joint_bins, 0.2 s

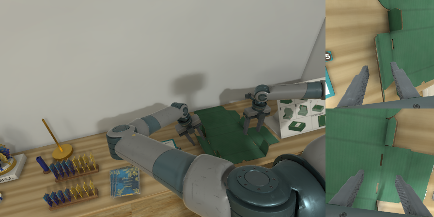R joints 72 36 -92 91 74 -77 57, 628 -205 836, 0 0 -100, -1 -100 0, 70. L joints 72 38 -92 92 90 -58 50, 624 124 862, 0 -40 -92, 0 -92 40, 50. Torso joints 783. Base. Camera -53 408 1645, 79 -12 -60, -22 -97 -8

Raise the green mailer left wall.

128 128 128 128 128 128 128 140 128 128 128 128 128 128 128 99 128 128 128 128
